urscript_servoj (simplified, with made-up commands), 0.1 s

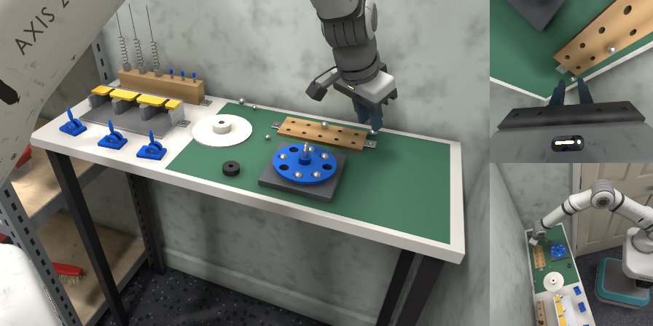R joints -13 52 80 -20 26 37, 775 126 806, 41 -6 -91, 14 99 0, 24. Torso joints 443. Camera 189 -224 1192, 49 63 -60, 78 -63 -2
servoj([-0.2211, 0.9091, 1.3970, -0.3507, 0.4593, 0.6512])
rq_move(199)
set_torso([0.443])

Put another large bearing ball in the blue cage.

servoj([-0.2192, 0.9329, 1.3566, -0.3417, 0.4673, 0.6411])
